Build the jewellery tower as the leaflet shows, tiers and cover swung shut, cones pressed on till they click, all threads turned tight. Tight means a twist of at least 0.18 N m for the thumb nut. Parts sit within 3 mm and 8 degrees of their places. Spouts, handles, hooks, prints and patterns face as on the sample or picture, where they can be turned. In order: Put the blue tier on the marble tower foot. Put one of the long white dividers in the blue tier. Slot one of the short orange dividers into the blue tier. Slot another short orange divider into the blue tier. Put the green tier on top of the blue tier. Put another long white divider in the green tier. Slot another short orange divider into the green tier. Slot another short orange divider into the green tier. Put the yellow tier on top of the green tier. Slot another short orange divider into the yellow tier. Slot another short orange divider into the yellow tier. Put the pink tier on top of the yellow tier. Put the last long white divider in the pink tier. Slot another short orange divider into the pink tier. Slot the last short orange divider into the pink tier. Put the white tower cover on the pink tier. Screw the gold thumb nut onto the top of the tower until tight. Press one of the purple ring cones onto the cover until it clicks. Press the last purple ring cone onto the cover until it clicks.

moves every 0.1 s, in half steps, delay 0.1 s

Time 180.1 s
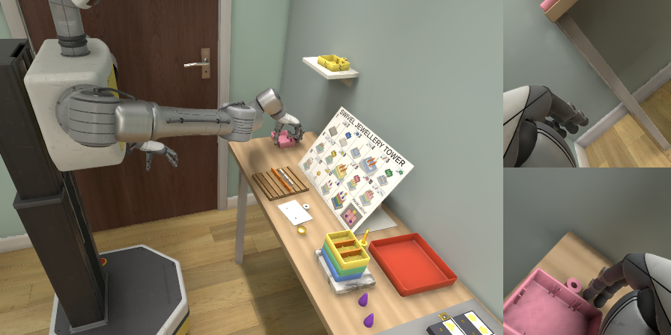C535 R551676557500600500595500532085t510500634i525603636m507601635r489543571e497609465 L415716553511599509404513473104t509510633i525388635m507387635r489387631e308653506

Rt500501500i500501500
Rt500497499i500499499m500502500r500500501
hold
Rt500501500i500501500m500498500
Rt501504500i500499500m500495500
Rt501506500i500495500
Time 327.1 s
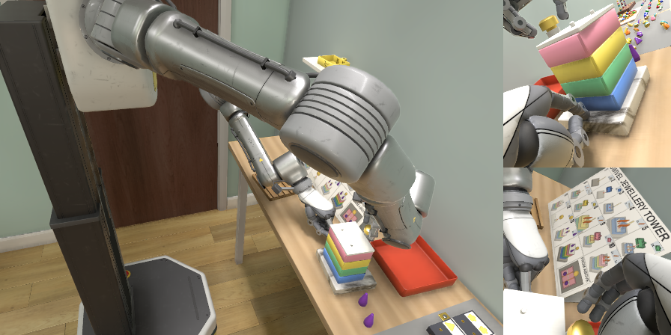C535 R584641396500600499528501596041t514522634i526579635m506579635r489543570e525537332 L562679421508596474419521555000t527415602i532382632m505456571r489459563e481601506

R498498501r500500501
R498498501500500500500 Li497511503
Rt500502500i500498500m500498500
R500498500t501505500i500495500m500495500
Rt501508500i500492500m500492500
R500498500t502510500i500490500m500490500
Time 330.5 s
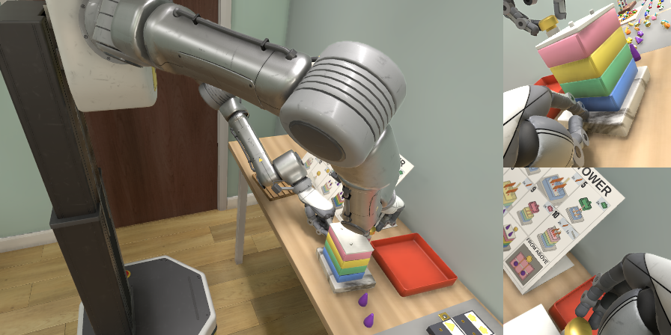C535 R585641396500600500580500560028t515528633i526574635m506570633r489546561e524531331 L562679422508596474419521555000t527415602i531382631m505456571r489459563e481601506

R498496501t500498501i499500500m500503501r500499506 L494506500
R496480501m500501501r500498505 L494496502i499508503
R497460503t500502500r500498504 L494484502
R496450506t500501500 L496474501
R496452506r500500501 L494470502i500503501
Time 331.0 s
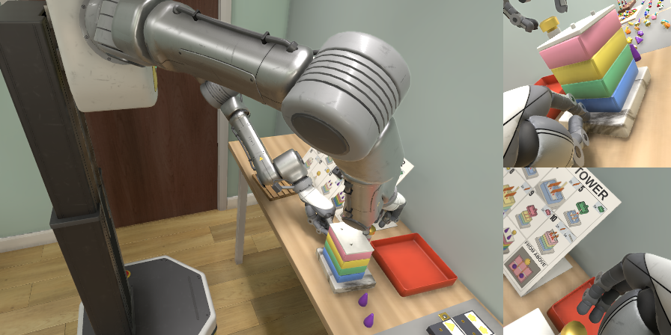C535 R585638396500600500580500560038t514523634i525577635m506578635r489544570e524528331 L562678422507597475419520555000t527415602i531386633m505456571r489459563e482600507

R495470504 L496478501i500494498
R496488501 Li501492498
hold
Li500497499
R497498499t500501500i500499500m500499500 L496494501
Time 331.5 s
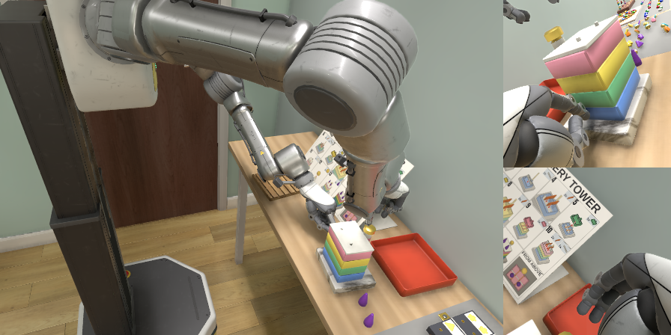C535 R585631397500600500580500560038t514524634i525577635m506578635r489544571e524522331 L561674422506597476419519556000t527415602i531382632m505456571r489459563e484598510

R493498483500504500500t500503500 L493478509
R489496461500506500500t501512498i500495499m500494498r500500498 L489462522
R483498431500510500500t500501500i500499500m500499500r500500501 L475452536
R479504414500514500500t500507498i500496499m500496499r500500499 L459448549e503478583
R479530416500518500500t499495501i500502501m500502501r500500501 L442456560
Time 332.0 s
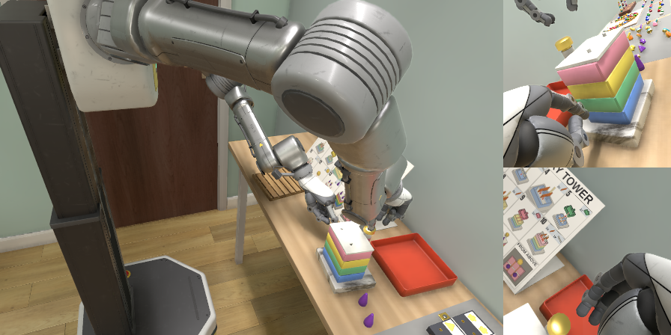C535 R583632388500600500582500557027t515531633i525574635m506574634r489544570e519522326 L559667426506597476419519555000t527415602i531381631m505456571r489459563e485596519

R483560429500520500500 L428464567
R486586449500520500500 L422472570
R491596467499520498500 L426474568
R494600481499518498500e501592508 L440480554
R496594489499516498500 L457486539
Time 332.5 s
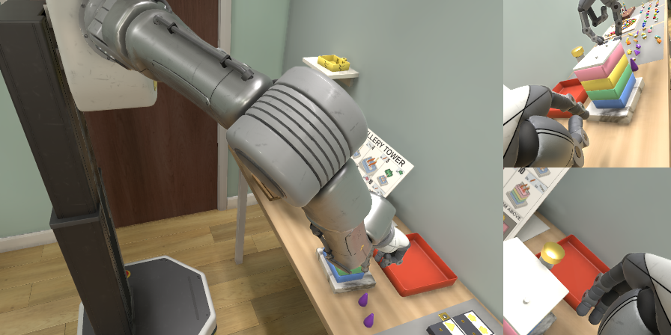C535 R580649371499600500591501542033t515526634i525576636m507576635r489544571e511537319 L542658443507597476419519555000t527415602i531381631m505456571r489459563e476595544

R496576495499512498500 L476492520
R495554498500508500500
R498526501500504500500
R499508503499502498500
R499500503499502498500
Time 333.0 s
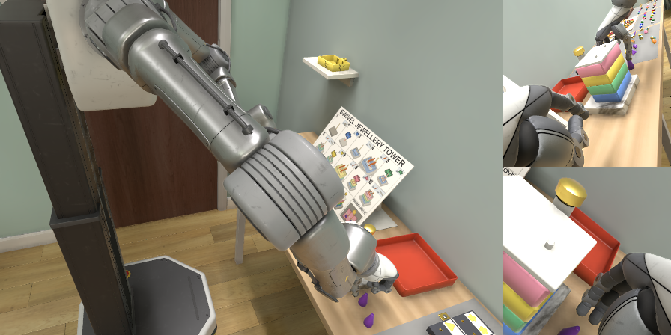C535 R579666369499600500595501533033t515526634i525576636m507576635r489544571e510552321 L537656448506597476419519556000t527415602i531381631m505456571r489459563e472594551

hold
hold
L498498501
R498498501
R508508503
R515518505
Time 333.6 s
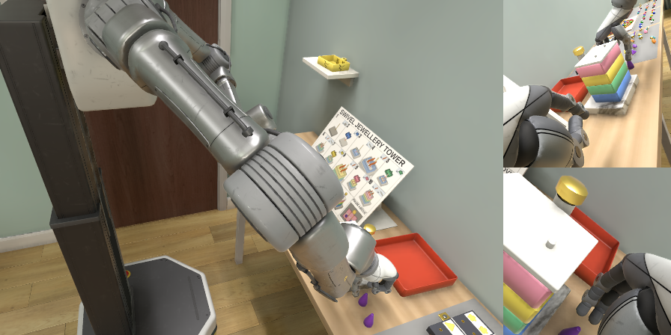C535 R579667369500600500595500532033t515526634i525576636m507576635r489544571e510553321 L537656448506597476419519556000t527415602i531381631m505456571r489459563e473594551

R513530506
R508536503
R501536504
R498530501
R498516501
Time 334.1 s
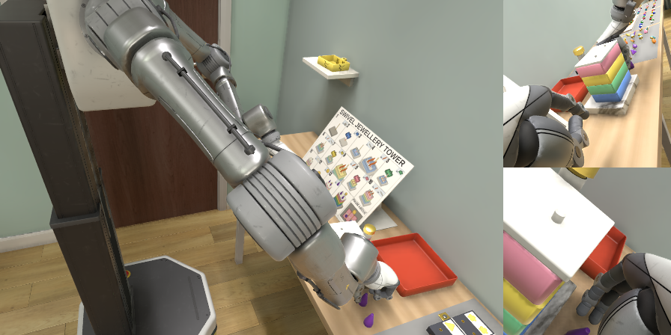C535 R583675370499600500595501532033t515526634i525576636m507576635r489544571e511562325 L537656448506597476419519556000t527415602i531381631m505456571r489459563e473594551

hold
hold
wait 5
Rt501503500i500496500m500497500
Rt501505500i500495500m500496500
Ri500494500m500496500
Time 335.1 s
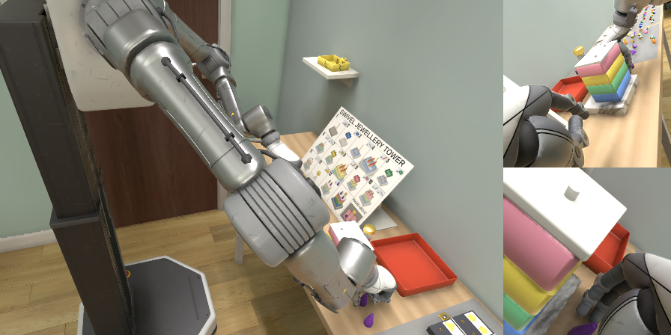C535 R583678370500600500595500532032t515526634i525575636m506575635r489544571e510565325 L537656448506597476419519556000t527415602i531381631m505456571r489459563e473594551

Rt501504500i500494500m500496500
Rt501503500i500494500m500496500
Rt500503500i500494500m500496500
Rt500503500i500494499m500496500
Rt501503500i500494499m500496500
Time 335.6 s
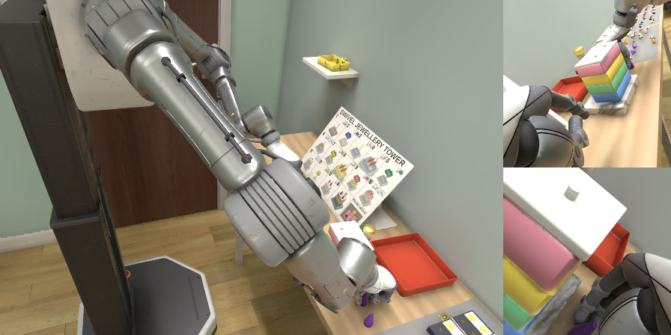C535 R583678370500600500595500532018t516533634i525566636m506569635r489544571e510565325 L537656448506597476419519556000t527415602i531381631m505456571r489459563e473594551

Rt500499500i500499500m500496500
Rm500495500
Rm500495500
Rm500495500
Rt500502500i500498500m501500500
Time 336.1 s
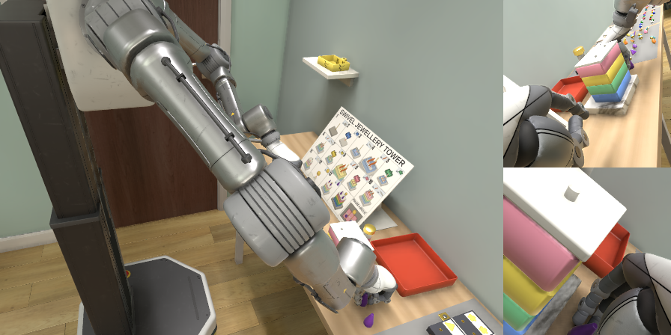C535 R583678370500600500595500532015t515532634i525563636m506562635r489544571e510565325 L537656448506597476419519556000t527415602i531381631m505456571r489459563e473594551

Rt501507499i500496499m500499499r500500499
Rt501510497i499495498m500498498r500500497
Rt501510497
R498486501t501510497m500496498r500500497
R498468501t501509498i499495498r500500497
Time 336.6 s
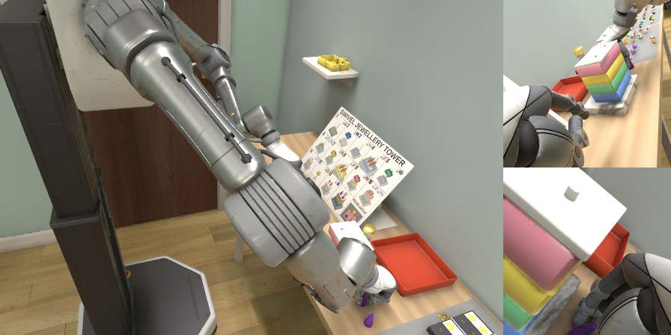C535 R583678370500600500595500532012t516534634i525562635m507562635r489544569e510565325 L537656448506597476419519556000t527415602i531381631m505456571r489459563e473594551

R499448503t500508498r500500497
R495436504t500508498r500500497
R497422503t500509498m499495498r500501497e518424491
R497414503t500509498m499496498r500501497
R497406503t501510498m500495498r500501497
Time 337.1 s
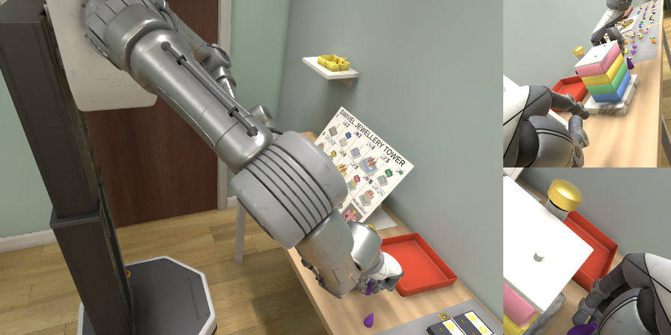C535 R583664370500600500595500532012t516534634i525562635m507562635r489544564e513551322 L537656448506597476419519556000t527415602i531381631m505456571r489459563e473594551

R494400507t501512497i499494499
R489398515t501513496i499494498m500494497r500501498
R483402528t501513496i499493498e503416501 Le503498497
R474418549t501513496r500502499
R466444572t501512496
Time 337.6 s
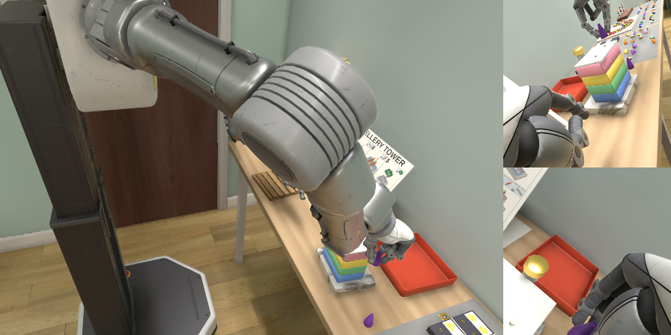C535 R581639374500600500595500532011t516535634i526562635m507562635r489546560e512528320 L537656448506597476419519556000t527415602i531381631m505456571r489459563e473594551

R459470585t501512496
R455488591t500512497
R459496581t500512497e537508533
R470498559t500512497e531508529
R481498538t501513496
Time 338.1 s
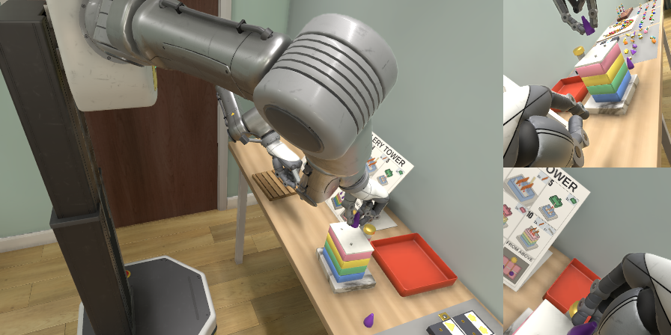C535 R571631394500600500595500532011t516534634i526561635m507562635r489547560e518524325 L537656448506597476419519556000t527415602i531381631m505456571r489459563e473594551

R488498518t501513496
R492498507t500508498i499496499m500496498
Rt500508498
Rt500508498i499496498
Rt500508498
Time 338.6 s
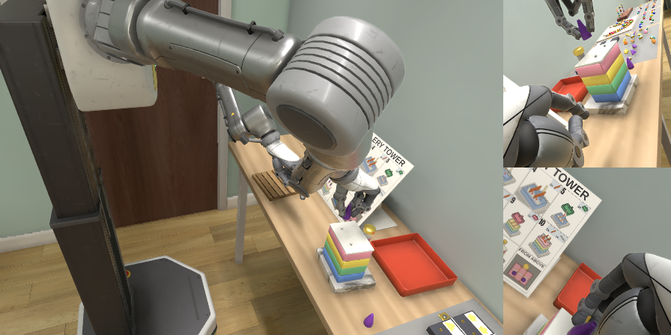C535 R569631399500600500595500532011t516534634i526562636m507562635r489547560e520525327 L537656448506597476419519556000t527415602i531381631m505456571r489459563e473594551

Rt500509497
R499504503t500509498
R499518503t500509498
R496530501t500508498
R496534501t500509498
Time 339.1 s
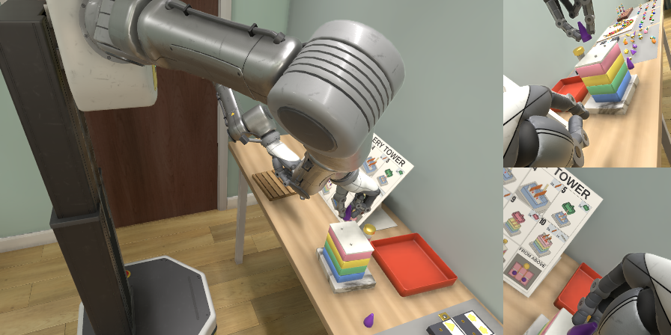C535 R569633400500600500595500532011t516534634i526562635m507562635r489547560e521527327 L537656448506597476419519556000t527415602i531381631m505456571r489459563e473594551

R497532503t500509497
R497524503t500509497i499496499
R496516501t500509497m499495498
R496512501t500508498
R498510501t500508498
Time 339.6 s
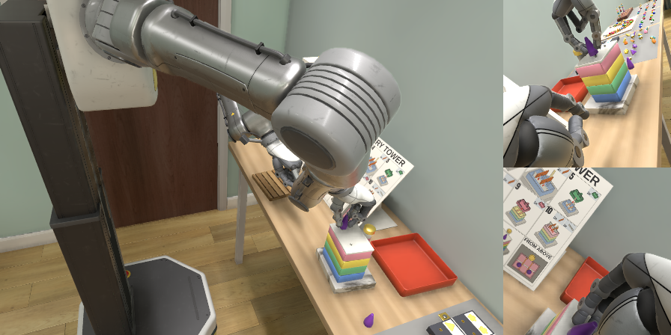C535 R569641400499600500595501532011t516534634i526562635m507562635r489547560e522533329 L537656448506597476419519556000t527415602i531381631m505456571r489459563e473594551

Rt500508498
Rt500510497i499495498
Rt500510497
Rt500511497
R496500501t501519494i498492497m500492496r500499501
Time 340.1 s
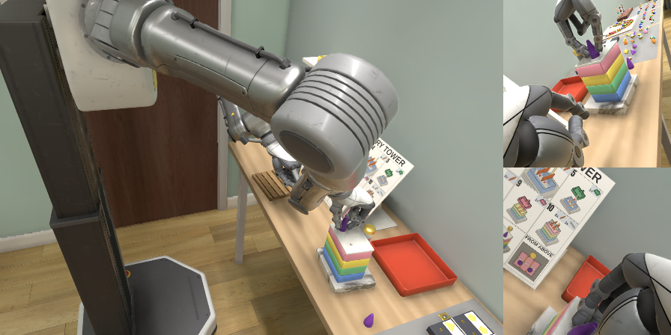C535 R569642400500600500595500532011t516534634i526561635m506561635r489547560e522534329 L537656448506597476419519556000t527415602i531381631m505456571r489459563e473594551

R496504501t502526490i498488496m500488494
R498508501t502527490
R496510501t502527490i498487495m499487493
R496512501t502527489r500500499
R498518501t502527489
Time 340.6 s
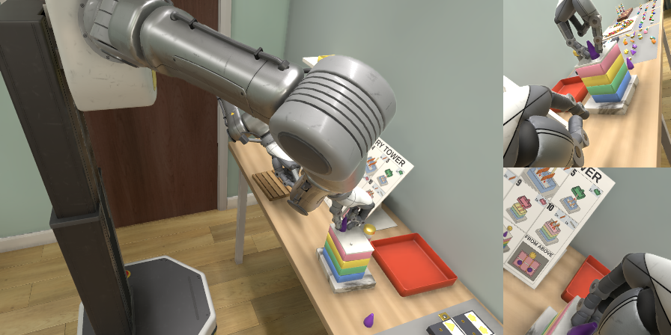C535 R569643400500600500595500532010t516534634i526560635m507561635r489546561e522534329 L536656448506597476419519556000t527415602i531381631m505456571r489459563e473594551

R498524501t502528489i497490496m499487494
R496530500t503528490i496489496e509520512
R496532500t503528490e509520512
Rt503528490e509518512
R497532499t503528490i498488495m500488495
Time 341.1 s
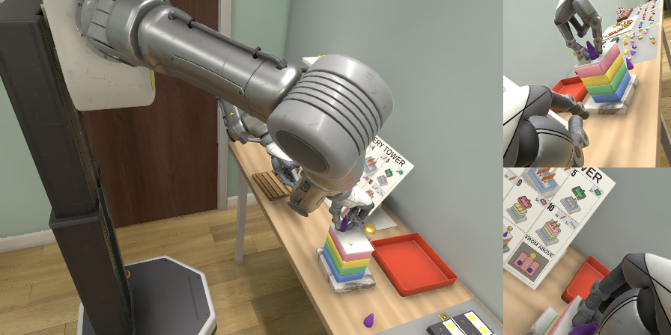C535 R569643400501600500595499532010t516534634i525560635m506561634r489546560e523535329 L536656448506597476419519556000t527415602i531381631m505456571r489459563e473594550

Rt503528490
Rt503528490
R496526500t502525492i498490497m499490496
R496520500t502522493i498492497m499491496
R496512500t502520494i498493497m499492497
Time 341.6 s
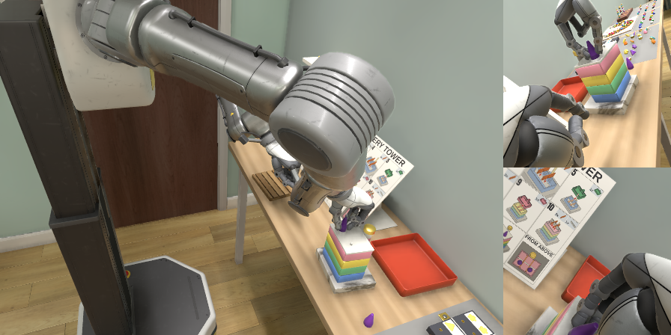C535 R569643400500600500595500532010t516534634i526559635m506561634r489546560e523534330 L536656448506597476419519556000t527415602i531381631m505456571r489459563e473594550

R496502500t502518494i498493497m500493497
R496496500t502517495i498494498
R497494499t501516496m500493497
R496492501t501516496
Rt501515496m500493497
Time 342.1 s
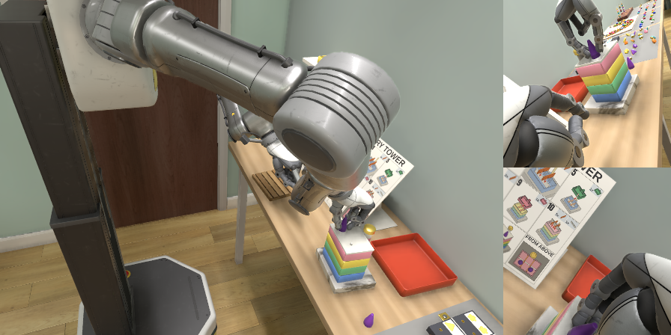C535 R569643400499600500595501532011t516534634i525561635m507561635r489546560e523534329 L537656448506597476419519556000t527415602i531381631m505456571r489459563e473594551

R498494501t501514496
Rt501514496
Rt501514496
Rt501507498i499496499m500496498
Rt500501500i500501500m499500500
Rt500499500m500501500
Ri500501500
Rt500499500i500501500m500502500
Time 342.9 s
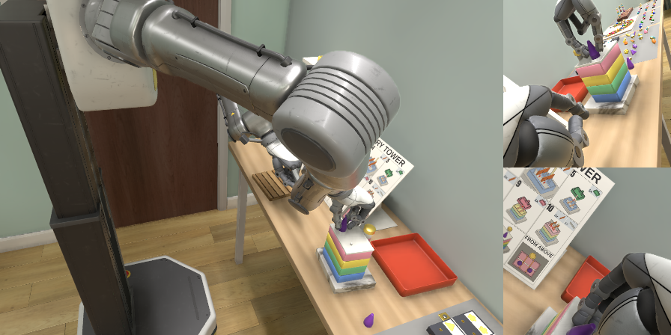C535 R569642400500600500595500532013t516533634i525563636m507562635r489546560e522533329 L537656448506597476419519556000t527415602i531381631m505456571r489459563e473594551

Ri500501500m500502500
Rt499496500i500505500m500505500r500500501
Rt499493500i500510500m500510500r500498505
Rt499492500i500511500m500511500r500499506
Rt499496500r500499506
Rt500499500r500499506
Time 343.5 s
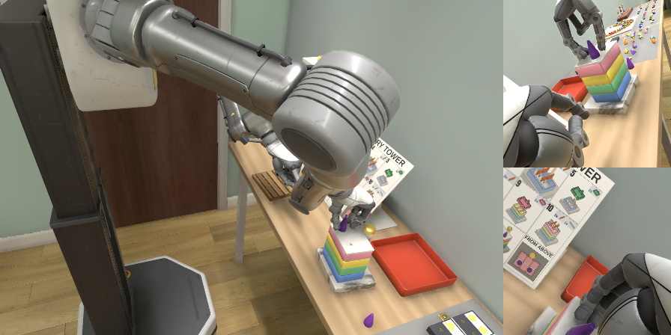C535 R569642400500600500595500532029t515526634i526572636m507572635r489545564e522533329 L537656448506597476419519556000t527415602i531381631m505456571r489459563e473594551

Rt500501500r500499505
hold
R496500501
Rr500500501
R498496501
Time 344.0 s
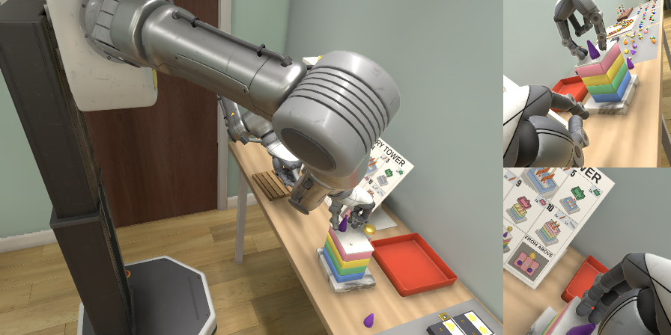C535 R569642400500600500595500532033t514526634i526575636m507575635r489544571e522533329 L537656448506597476419519556000t527415602i531381631m505456571r489459563e473594551

R498480501
R498456501
R501442487499496498500
R504444462500490500500
R512458433500486500500
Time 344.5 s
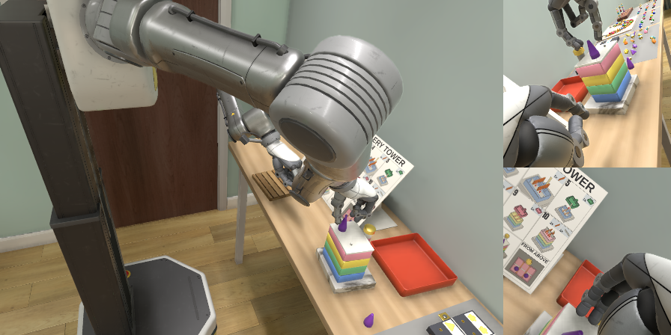C535 R569635399500600500594500533033t514526634i526575636m507576635r489544571e520528327 L537656448506597476419519556000t527415602i531381631m505456571r489459563e473594551

R519480413500482500500
R524500402500478500500
R524512402500476500500
R521532412500476500500
R515558425500476500500
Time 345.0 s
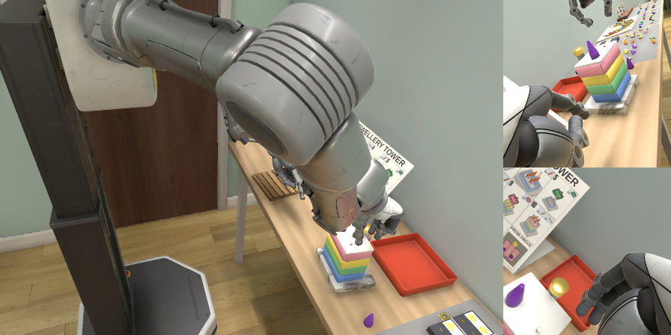C535 R575631376500600500587500549033t514526634i526575636m507576635r489544571e508522317 L537656448506597476419519556000t527415602i531381631m505456571r489459563e473594551

R510580438500476500500
R509590447500476500500
R506594457500478500500
R505592464500478500500
R504580473499482498500
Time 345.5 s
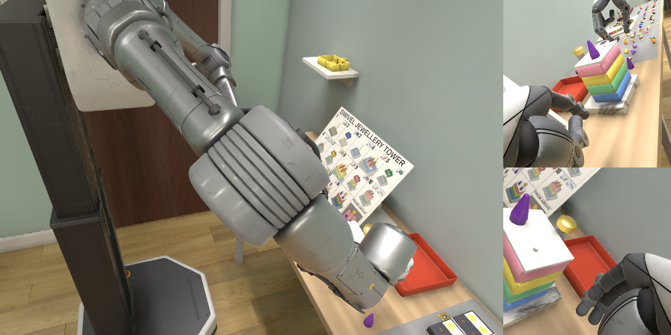C535 R579652360499600500574501567033t514526634i526575636m507576635r489544571e503545314 L537656448506597476419519556000t527415602i531381631m505456571r489459563e473594551

R503560481499488498500
R500536489499492498500
R499514496
hold
hold
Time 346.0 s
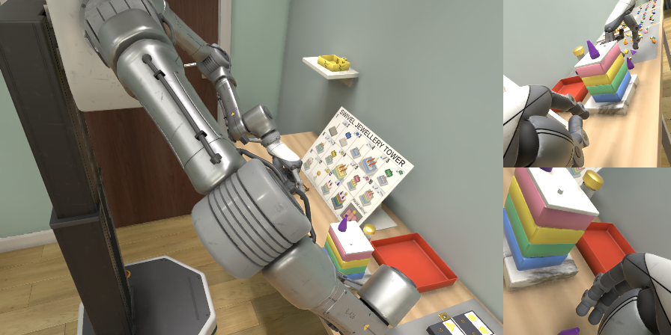C535 R580666355500600500566500575033t514526634i526575636m507576635r489544571e502559317 L537656448506597476419519556000t527415602i531381631m505456571r489459563e473594551

hold
R506508509
R512520515
R511532513
R506536509
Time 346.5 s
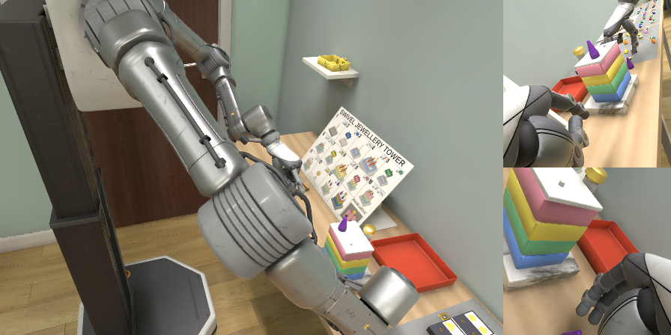C535 R581670356500600500566500575033t514526634i526575636m507576635r489544571e503562319 L537656448506597476419519556000t527415602i531381631m505456571r489459563e473594551

R500536504
R498530501
R498516501
hold
hold
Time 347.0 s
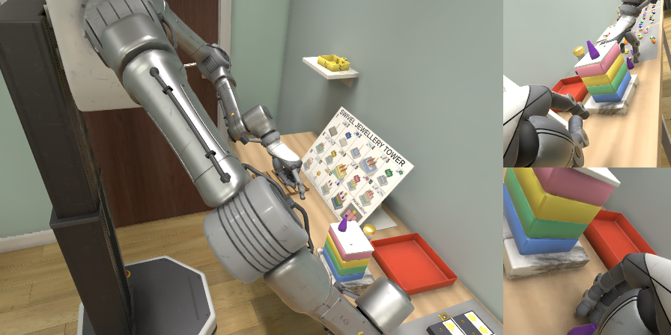C535 R582678357500600500566500575033t514526634i526575636m507576635r489544571e504570323 L537656448506597476419519556000t527415602i531381631m505456571r489459563e473594551

hold
Rt501504500i500496500m500496500
Rt501506500i500495500m500495500
Ri500495500m500495500
Rt501505500i500494500m500495500
R496498501t501504500i500494500m500495500
Rt501504500i500494500m500495500
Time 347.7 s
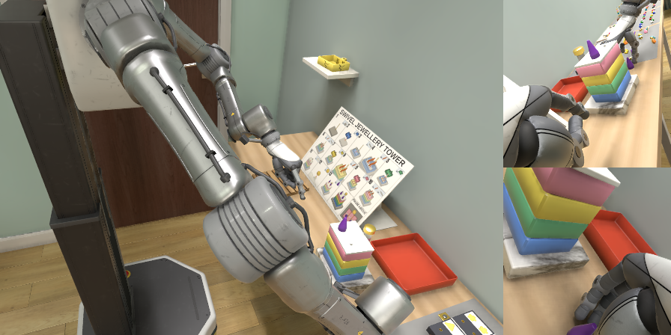C535 R582678357500600500566500575022t515532634i526569636m507570635r489544571e504570323 L537656448506597476419519556000t527415602i531381631m505456571r489459563e473594551

Rt501505500i500494500m500495500
Rt501505500i500496500m500495500
Rt500500499i500499500m500495500
Rt500504499i499496499m500499499
Rt501510497i499494498m500497498r500500498
